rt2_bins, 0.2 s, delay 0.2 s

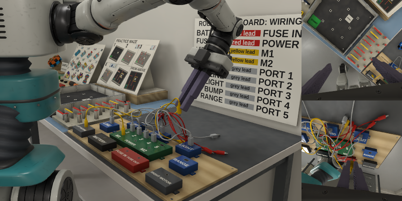R 42 -502 158, -26 51 -82, -76 -63 -14, 10. L 439 -43 330, 0 0 -100, 0 -100 0, 128. Base. Camera -709 -447 364, 97 4 -25, 4 -100 0

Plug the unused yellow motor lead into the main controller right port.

0 124 131 126 130 136 98 255 128 128 128 128 128 128 0 128 128 128
